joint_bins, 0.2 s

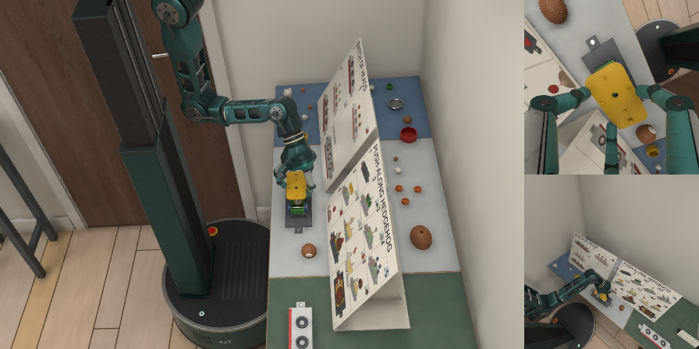R joints 20 -8 114 -26 -75 -141, 345 -148 96, -1 -1 -100, -51 86 0, 73, tips 0 -43 152, 42 24 152, -37 21 152. Torso joints 818. Base. Camera 450 -1311 1417, -12 67 -73, 99 5 -12

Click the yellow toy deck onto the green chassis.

128 127 120 127 136 132 100 128 128 128 128 128 128 128 128 128 128 128 128 128
